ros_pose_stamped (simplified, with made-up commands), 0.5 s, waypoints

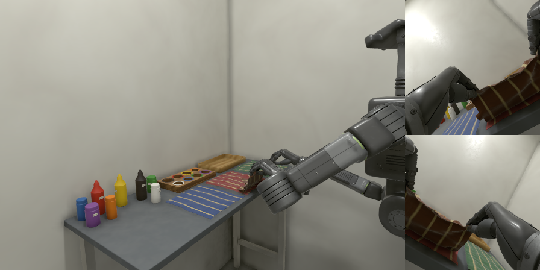R 519 -85 101, 84 23 -50, 48 13 87, 0, tips 15 45 125, 23 51 126, 4 49 126, -12 47 122, -27 49 109. L 494 107 101, 87 -1 -50, -50 1 -87, 0, tips 13 -44 125, 22 -50 126, 6 -51 127, -12 -46 121, -27 -49 110. Base. Camera -100 1028 448, 70 -70 -16, -71 -70 -3
right_pose: {position: {x: 0.5185, y: -0.0850, z: 0.1013}, orientation: {x: 0.525, y: 0.688, z: 0.399, w: 0.303}}
right_gripper: {position: 0.0000}
right_thumb: {thumb_x: 0.0151, thumb_y: 0.0449, thumb_z: 0.1246}
right_index: {index_x: 0.0228, index_y: 0.0508, index_z: 0.1259}
right_middle: {middle_x: 0.0040, middle_y: 0.0488, middle_z: 0.1259}
right_ring: {ring_x: -0.0124, ring_y: 0.0465, ring_z: 0.1216}
right_little: {little_x: -0.0274, little_y: 0.0492, little_z: 0.1093}
left_pose: {position: {x: 0.4939, y: 0.1071, z: 0.1010}, orientation: {x: -0.608, y: 0.616, z: -0.357, w: 0.352}}
left_gripper: {position: 0.0000}
left_thumb: {thumb_x: 0.0132, thumb_y: -0.0442, thumb_z: 0.1250}
left_index: {index_x: 0.0223, index_y: -0.0504, index_z: 0.1257}
left_middle: {middle_x: 0.0063, middle_y: -0.0505, middle_z: 0.1273}
left_ring: {ring_x: -0.0121, ring_y: -0.0465, ring_z: 0.1213}
left_little: {little_x: -0.0272, little_y: -0.0491, little_z: 0.1096}
base: {forward: 0.0000, left: 0.0000, turn_left: 0.000}

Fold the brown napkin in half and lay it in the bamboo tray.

right_pose: {position: {x: 0.5186, y: -0.0850, z: 0.1013}, orientation: {x: 0.525, y: 0.688, z: 0.398, w: 0.304}}
right_thumb: {thumb_x: 0.0197, thumb_y: 0.0793, thumb_z: 0.1062}
right_index: {index_x: 0.0184, index_y: 0.0305, index_z: 0.1162}
right_middle: {middle_x: 0.0050, middle_y: 0.0387, middle_z: 0.1204}
right_little: {little_x: -0.0273, little_y: 0.0492, little_z: 0.1093}
left_pose: {position: {x: 0.4938, y: 0.1071, z: 0.1008}, orientation: {x: -0.608, y: 0.616, z: -0.357, w: 0.352}}
left_thumb: {thumb_x: 0.0198, thumb_y: -0.0807, thumb_z: 0.1063}
left_index: {index_x: 0.0184, index_y: -0.0289, index_z: 0.1157}
left_middle: {middle_x: 0.0046, middle_y: -0.0371, middle_z: 0.1204}
left_ring: {ring_x: -0.0121, ring_y: -0.0464, ring_z: 0.1213}
left_little: {little_x: -0.0271, little_y: -0.0491, little_z: 0.1096}
base: {forward: 0.0001, left: 0.0000, turn_left: 0.000}
